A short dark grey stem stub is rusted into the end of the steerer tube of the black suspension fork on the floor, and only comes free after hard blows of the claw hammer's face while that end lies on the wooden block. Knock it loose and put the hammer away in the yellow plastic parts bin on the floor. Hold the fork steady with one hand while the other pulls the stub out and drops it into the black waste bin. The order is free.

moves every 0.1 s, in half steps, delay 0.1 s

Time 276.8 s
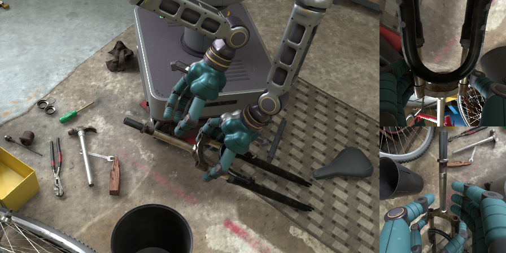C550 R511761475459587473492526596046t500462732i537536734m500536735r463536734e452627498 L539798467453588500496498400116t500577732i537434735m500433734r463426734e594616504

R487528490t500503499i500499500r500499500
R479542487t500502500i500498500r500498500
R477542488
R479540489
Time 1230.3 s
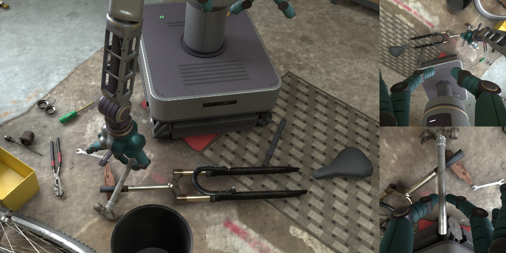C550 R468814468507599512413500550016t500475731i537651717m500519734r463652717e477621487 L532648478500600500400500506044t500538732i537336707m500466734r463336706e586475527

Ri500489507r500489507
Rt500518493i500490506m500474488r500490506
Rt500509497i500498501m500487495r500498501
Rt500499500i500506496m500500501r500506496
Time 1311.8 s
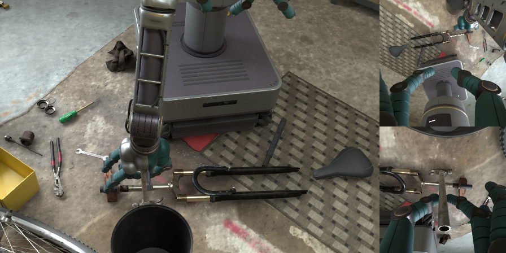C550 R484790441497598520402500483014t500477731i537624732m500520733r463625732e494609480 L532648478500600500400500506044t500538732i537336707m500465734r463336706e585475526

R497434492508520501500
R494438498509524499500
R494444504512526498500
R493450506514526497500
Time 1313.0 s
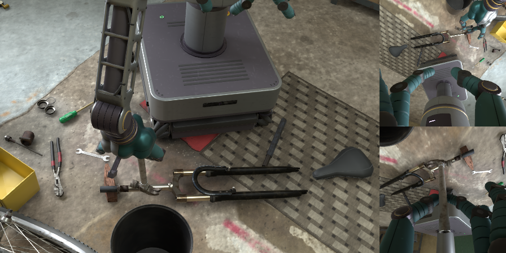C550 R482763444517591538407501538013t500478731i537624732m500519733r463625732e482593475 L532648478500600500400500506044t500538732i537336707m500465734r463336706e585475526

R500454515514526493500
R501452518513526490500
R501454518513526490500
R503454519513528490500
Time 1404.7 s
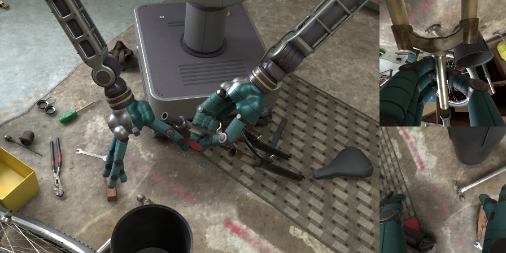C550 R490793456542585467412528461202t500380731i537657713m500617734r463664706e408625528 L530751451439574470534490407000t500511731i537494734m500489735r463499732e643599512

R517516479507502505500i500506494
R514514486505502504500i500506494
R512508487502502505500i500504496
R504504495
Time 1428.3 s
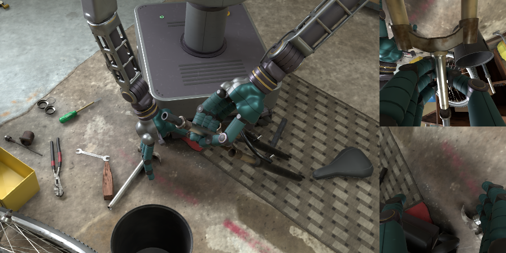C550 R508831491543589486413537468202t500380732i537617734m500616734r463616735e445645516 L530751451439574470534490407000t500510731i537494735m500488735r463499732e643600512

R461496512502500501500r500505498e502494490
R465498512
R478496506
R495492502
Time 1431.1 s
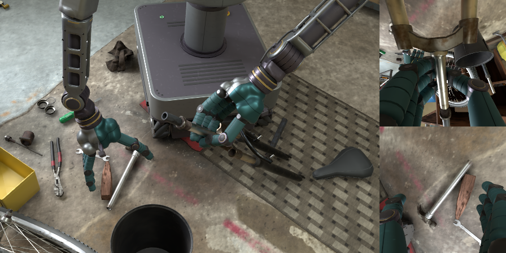C550 R457828471536592485410530468202t500380731i537617734m500616734r463616735e446641511 L530751451439574470534490407000t500510731i537494735m500488735r463499732e643599512

R510522502
R522508505
R532500507
R538496507
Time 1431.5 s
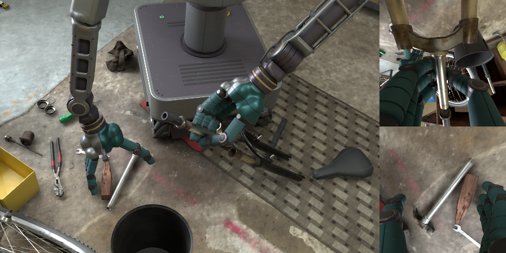C550 R459833471534593484409527469202t500380731i537617734m500616734r463617734e450647516 L530751451439574470534490407000t500510731i537494735m500488735r463499732e643599512

R537494509
R537494509
R535494510i500497501
R534494507
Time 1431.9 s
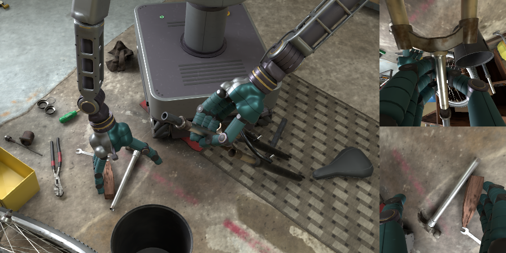C550 R466834472532593483408526469202t500380731i537619734m500617734r463617734e450645513 L530751451439574470534490406000t500510731i537494735m500488735r463499732e643599512

R529494508
R523494507i500497501e518502494
R513494505m500499501e515504495
hold
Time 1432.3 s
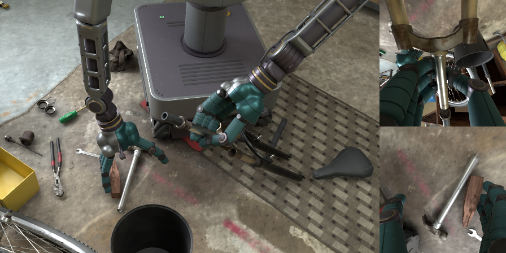C550 R472834474532593483408526469202t500380731i537618734m500617734r463617734e450644512 L530751451439574470534490406000t500510731i537494735m500488735r463499732e643599512

R496492500i500497501
R489484500
R483462504i500497501
R485438509i500500501
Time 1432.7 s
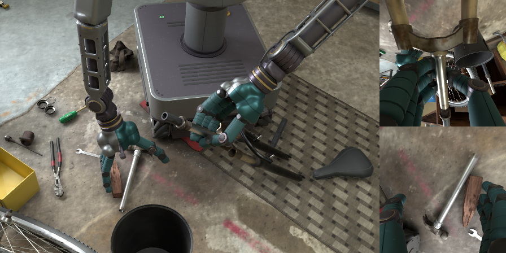C550 R471833473533593483409526469202t500380731i537616735m500617735r463617734e450643511 L530751451439574470534490406000t500510731i537494735m500488735r463499732e643599512

R491416516i500501500
R498412525
R502438522i500501499
R504472512
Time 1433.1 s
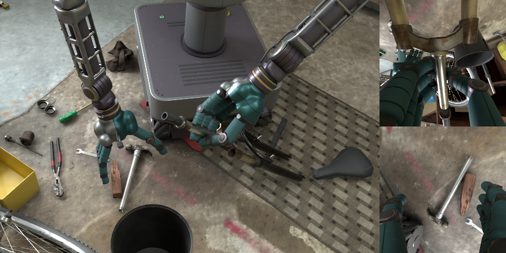C550 R469819476530594483408524469202t500380732i537616735m500616735r463617735e430628510 L530751451439574470534490406000t500510731i537494735m500488735r463499732e643600512

R508494507
hold
hold
hold
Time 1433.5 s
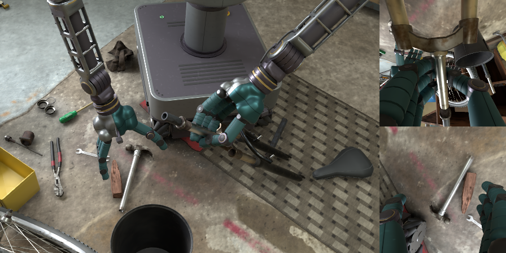C550 R469817477532593483408526469202t500380732i537617734m500616735r463617735e427626510 L530751451439574470534490406000t500510731i537494735m500488735r463499732e643600512

Rr500501500
Ri500508497r500508497
Ri500524489r500524489
Ri500534483r500526487
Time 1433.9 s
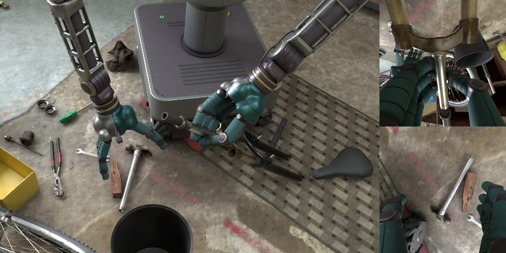C550 R469816477533593483409526469202t500380732i537618734m500616735r463619734e428626510 L530751451439574470534490406000t500510731i537494735m500488735r463499732e643599512

Ri500530483r500530482
Ri500521485r500521486
Ri500515487r500518487
Rr500512490 Lt500485492m500512495
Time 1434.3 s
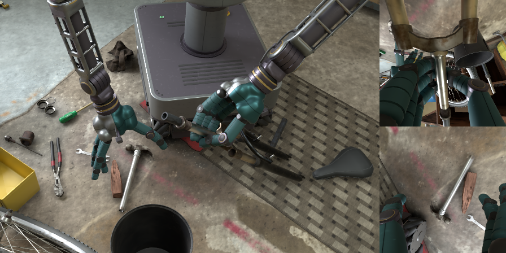C550 R469816477533593483409526469202t500380731i537654715m500616735r463652716e428626510 L530751451439574470534490406000t500510731i537494735m500488735r463499732e643599512

Lm500511495
Rt500504500m500498499
R500496504t500509500i500501500m500492499 Lm500512495
R501498507499502502500t500512500m500489499
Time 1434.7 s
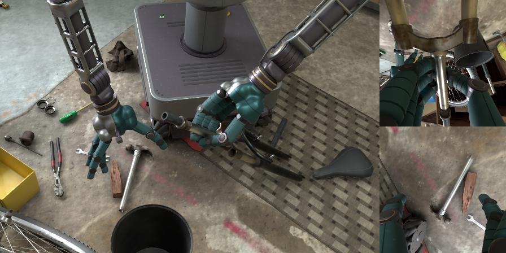C550 R469816477533593483409526469202t500381732i537664706m500616735r463663707e428626510 L530751451439574470534490406000t500510730i537494735m500488735r463499732e643599512

R503500510500506504500t500511500m500488500e476514531
R505500513t500509500m500488500e462522551 Lt500484492m500513495
R513500516502506501500t500507500m500487500e455532572
R504500512501508503500t500506500m500488500e449540592
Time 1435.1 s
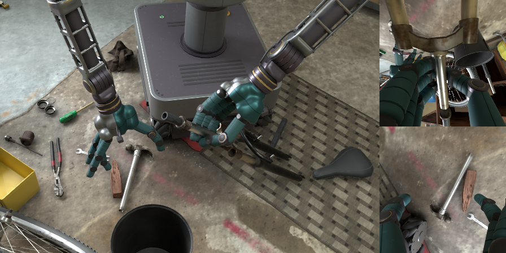C550 R470817479530594483407525472179t500394732i537664706m500601734r463664706e423628516 L530751451439574470534490406000t500510730i537494735m500488735r463499732e643599512

R501500509498510506500t500506499m500488500e460542594
R493500506497512507500t500507499m500487500e470542589
R502502512498512506500t500508499m500487500e481544583
R497504512500512506500t500509500m500487500e489542575
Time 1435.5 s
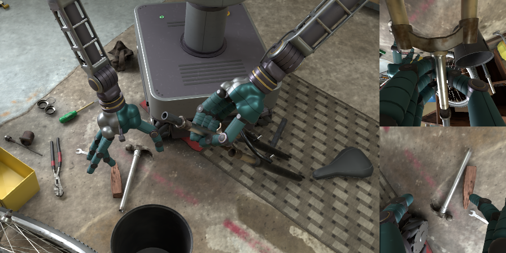C550 R470818482526595483405522477156t500402732i537664707m500586734r463664706e414636533 L530751451439574470534490406000t500510730i537494735m500488735r463499732e643600512

R503506514500512504500t500509500m500487500e498538564
R502506516500512506500t500510500m500487500e503536557
R504506517500512506500t500510500m500488500e507534551
R502506516500512506500t500510500m500488500
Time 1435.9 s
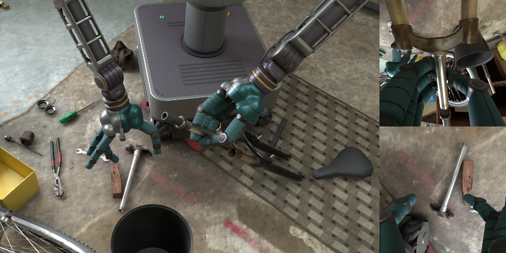C550 R470820485520596483403518485130t500412732i537664707m500570734r463664706e412642545 L530751451439574470534490406000t500510730i537494735m500488735r463499732e643600512

R504506517500512506500t500511500m500488500
R504506517500512506500t500511500m500488500e511522526
R505504515501512507500t500511500m500488500e514518514
R502504516501510507500t500510500m500488500e512514507
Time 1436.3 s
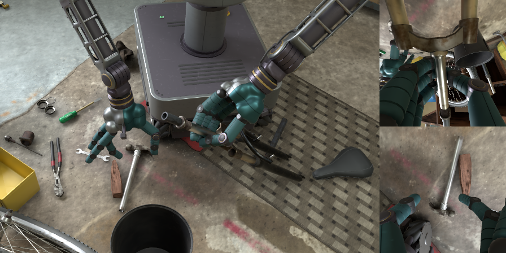C550 R470822488515597482401514493104t500423732i537664707m500556734r463664706e414647553 L530751451439574470534490406000t500510730i537494735m500488735r463499732e643600512

R504506517501510507500t500512500m500488500e513512505
R502506516501510507500t500512500m500488500e512512503
R501504513502510505500t500512500m500490500e513510501
R502502512500508504500t500512500m500495500e510506497
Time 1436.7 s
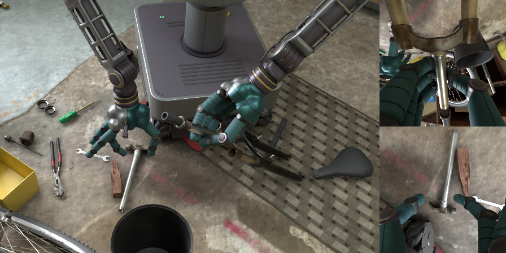C550 R470824491509598483400509501077t500436732i537664707m500541734r463664706e416650555 L530751451439574470534490406000t500510730i537494735m500488735r463499732e643600512

R502502512500508504500t500512500m500497500e511506494
R504502510500506504500t500512500e511506489
R503502510502506505500t500512500e512504487
R503502510502506505500t500512500e511504485
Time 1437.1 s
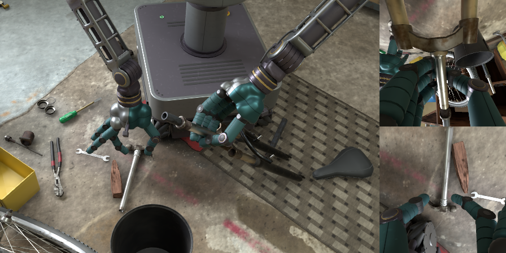C550 R470825493505598483400506507058t500449732i537664707m500536734r463664706e417651555 L530751451439574470534490406000t500510730i537494735m500488735r463499732e643600512

R503502510500506504500t500501500m500497500r500500501e511502485
R503500510500504504500t500504498i500495504m500489497r500496504e509500482
R501500507501504503500t500503500i500500499m500500501r500500501e509498482
R501500507501504503500t500504499i500499500m500497499r500499501e508498480
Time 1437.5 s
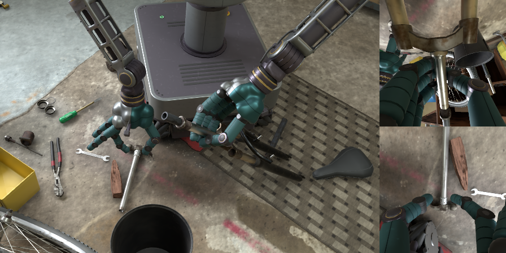C550 R470827495501599484401503511047t500457732i537663707m500532734r463665706e419651552 L530751451439574470534490406000t500510730i537494735m500488735r463499732e643599512

R500500506501504503500t500508499i500495505m500493498r500499501e508498480
R502498505t500501501i500502499m500504501r500503497e508496480
R501498503502502501500t500501501e507498483
Rm500508502e505500489
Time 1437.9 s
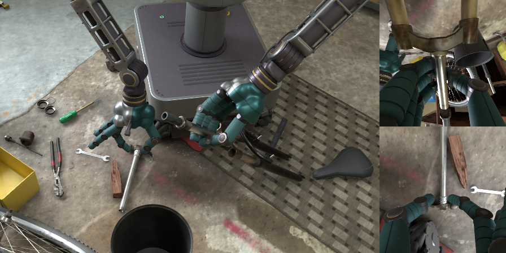C550 R470827496499599485401501514035t500463731i537661710m500527732r463661710e420651550 L530751451439574470534490406000t500510730i537494735m500488735r463499732e643600512

Ri500503497r500505495
Rr500505495
hold
Ri500504496r500505495
Rr500506495
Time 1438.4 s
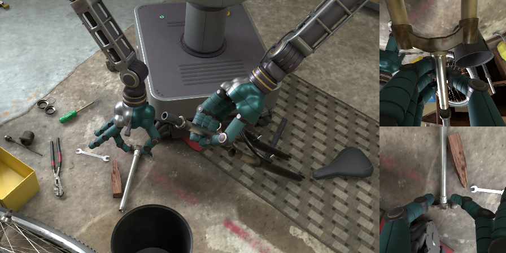C550 R470827496499599485401501514044t500462732i537661710m500535735r463660710e420650549 L530751451439574470534490406000t500510730i537494735m500488735r463499732e643599512

hold
R501498498r500504496
Ri500505495r500500499
hold
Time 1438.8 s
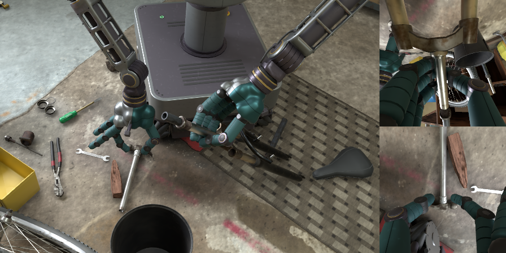C550 R470828496499599485401501514044t500462732i537661710m500535735r463665706e420650548 L530751451439574470534490406000t500510730i537494735m500488735r463499732e643600512

hold
R499514502t500504500i500503497m500497500r500501500e518504482
R499534502t500503499i500502498m500495498r500499502e536510469
R501546503t500502500i500504497m500498500r500500501e547520474
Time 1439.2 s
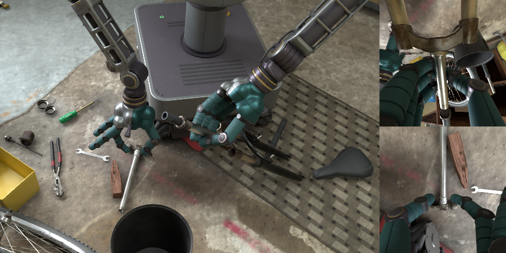C550 R470830496499599485401501514042t500463732i537660710m500533734r463665705e421651547 L530751451439574470534490407000t500510730i537494735m500488735r463499732e643600512

R501546503t500502499i500504496m500497499r500498501e548524483
R501542503t500506499i500499500m500492498r500495504e550518467
R503540503t500501500i500502498m500499500r500501498e562502433
R504532506t500499501m500502501r500506495e575490406
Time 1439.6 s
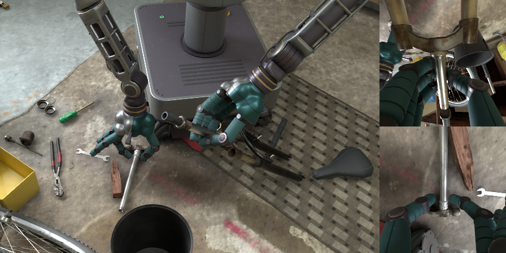C550 R470840496500599485401502514032t500467731i537661709m500527733r463657713e430654542 L530751451439574470534490407000t500510730i537494735m500488735r463499732e643599512

R501522503t500498501m500505502r500507494e587482397
R496508498e570482418
Rr500505495e548490451
Rm500504502
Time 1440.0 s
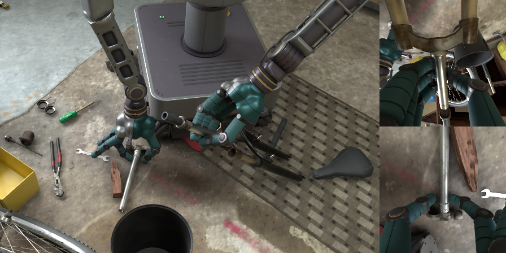C550 R471844497500599484401503514035t500466731i537664707m500529733r463660710e442652527 L530751451439574470534490406000t500510730i537494735m500488735r463499732e643599512

R494504500
Rm500506503r500506495
Rt500503501m500501502r500504496
R496504498t500504501m500498502
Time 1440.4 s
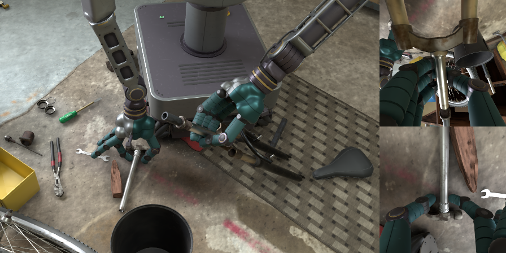C550 R471844496500599485401502514035t500466731i537664707m500528733r463662708e444651524 L530751451439574470534490407000t500510730i537494735m500488735r463499732e643599512

Rm500498501r500501499
Rt500506500m500496501
Rt500507499
Rm500495500
Rt500507499m500495500
R496506498t500507499m500495500
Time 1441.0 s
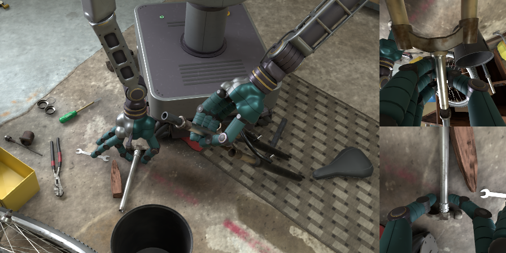C550 R471844496500599485401502514032t500468733i537664707m500527735r463664706e444650523 L530751451439574470534490406000t500510730i537494735m500488735r463499732e643600512

hold
Rt500507499m500494500
Rt500507500
R498506499m500494500
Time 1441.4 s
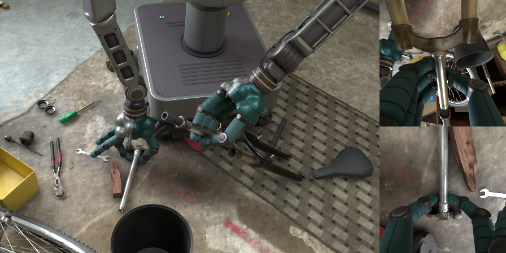C550 R470844497499599485401501515026t500471732i537664707m500526735r463664707e444650523 L530751451439574470534490406000t500510730i537494735m500488735r463499732e643600512

Rt500506500m500494500
Rt500508499m500498499
hold
Rt500509499
Rm500498499
Rt500508498m500498499
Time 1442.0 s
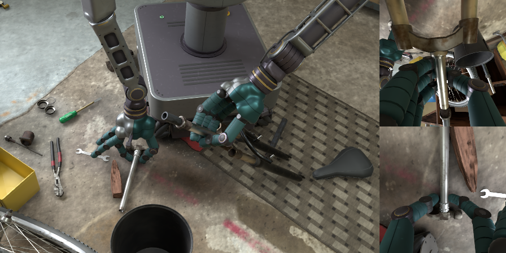C550 R471844496500599485401502514025t500474733i537664707m500527735r463664706e444650523 L530751451439574470534490406000t500510730i537494735m500488735r463499732e643600512

Rt500509498
Rm500498499
Rm500499500
Rt500508499
Rt500508499
hold
Rt500509499
hold
Rt500509498
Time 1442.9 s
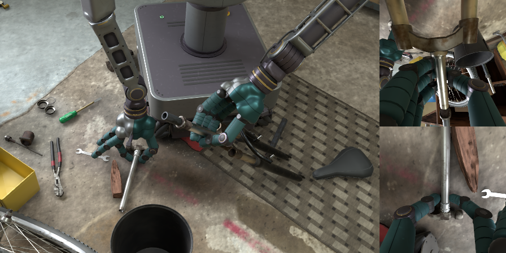C550 R472843496501599485401503514023t500479734i537664707m500530735r463664706e444650523 L530751451439574470534490406000t500510730i537494735m500488735r463499732e643600512

Rt500509496i500499501m500491497r500498501
Rt500516493i500491507m500480493r500493506
Rt500522490i500490508m500470488r500490508
Rt500521490i500490508m500471488r500490508
Ri500490508r500490508
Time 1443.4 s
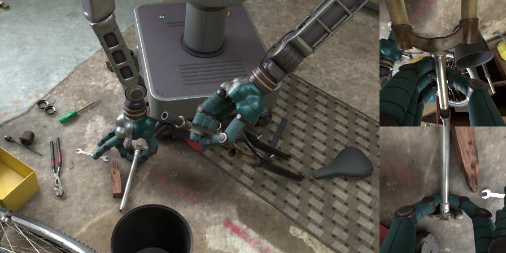C550 R471844496501599485401503514016t500482732i537657712m500526734r463659711e444651524 L530751451439574470534490406000t500510730i537494735m500488735r463499732e643600512

Rt500520491i500490507r500490507 Lr500505497
Ri500489507r500489507
Ri500489507r500489507
Ri500489506r500489507 Lr500505498
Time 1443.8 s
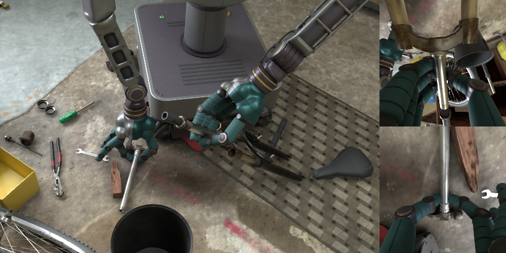C550 R471844496501599485401503514015t500483732i537645721m500526734r463646721e444651524 L530751451439574470534490406000t500510730i537494735m500488735r463499731e643599512

R491502501i500489506r500489506
R493500501i500489506r500489506
R493498501i500489505r500491505
R493494501i500492504r500492504
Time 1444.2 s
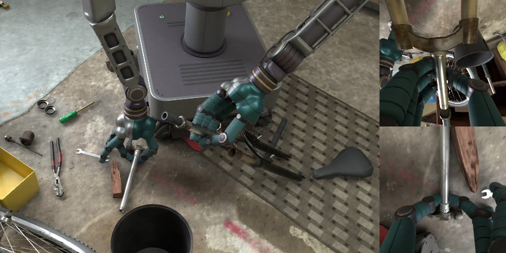C550 R471844496500599485401503514015t500483732i537632728m500526734r463633728e444651523 L530751451439574470534490406000t500510730i537494735m500488735r463499732e643599512

R493492501
R497488501
hold
R500490500
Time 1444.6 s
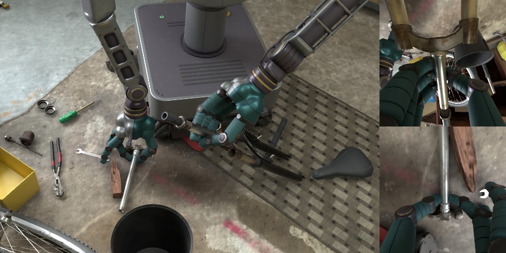C550 R470843496499599485401501514014t500483731i537625732m500526734r463625732e444650523 L530751451439574470534490406000t500510730i537494735m500488735r463499732e643599512

hold
hold
R500488500503500499500
R500480500507500499500
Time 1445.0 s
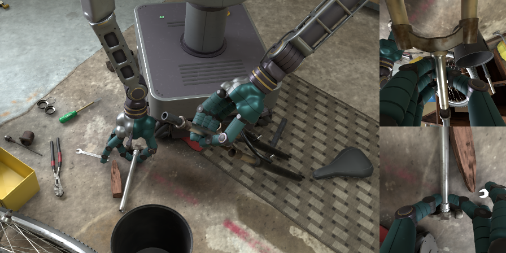C550 R470843496499599485401501514014t500484731i537624732m500526734r463625732e443650523 L530751451439574470534490407000t500510730i537494735m500488735r463499732e643599512

R498472499512498498500
R499468497513496499500
R497460497515494500500
R498458499517492501500
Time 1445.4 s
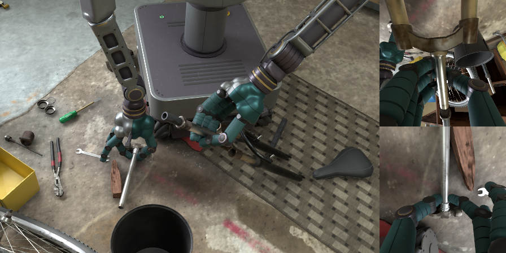C550 R470840496500600491401502513013t500485731i537624732m500526734r463625732e445645515 L530751451439574470534490407000t500510730i537494735m500488735r463499732e643599512

R498460499516488502500t500516493r500499500
R499470502518484503500t500512495m500484494
R498476499516480504500t500495504i500540474m500508505r500540474
R499482497t500497504m500505505
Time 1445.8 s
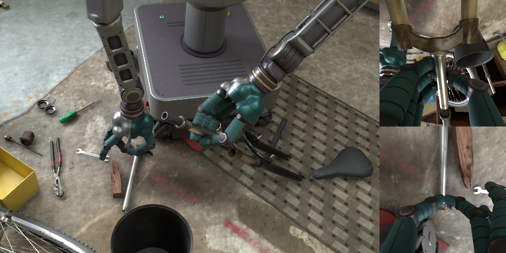C550 R470833496501600500400501506000t500492728i537624732m500514730r463624732e456636502 L530751451439574470534490406000t500510730i537494735m500488735r463499732e643599512

R500490504505492504500t500497503m500503504
Rm500498502
R504496506m500496500 L503488503
Rm500495500
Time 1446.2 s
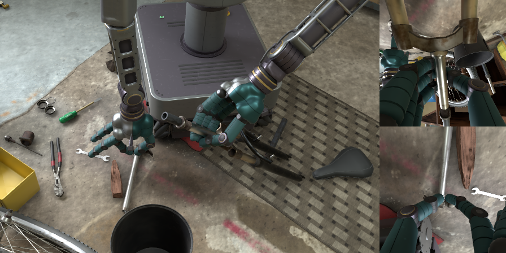C550 R470832495500600504400500500002t500488732i537663707m500519735r463664707e467633497 L530751451439574470534490407000t500510730i537494735m500488735r463499732e643599512

Rm500494500
R500496500t500498501i500499501m500497501r500499501 L503488503500500500500
R500496500t500482506i500491507m500513504r500491507
Rt500453511i500477517m500549508r500479516 Li500509496
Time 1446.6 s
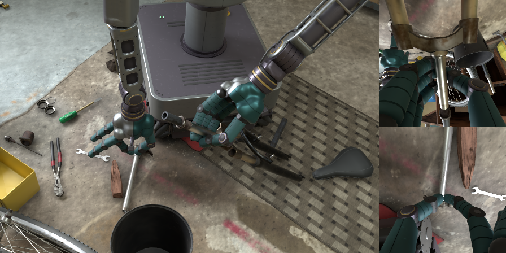C550 R470832495499600504400499499000t500488732i537664707m500514735r463664707e468633496 L530751451439573470534490407000t500510730i537494735m500488735r463499732e643599512

Rt500421507i500464523m500578505r500468521
Rt500412496i500468519m500576499r500466519
Rt500442494i500475513r500471514
Rt500466492i500485506m500530493
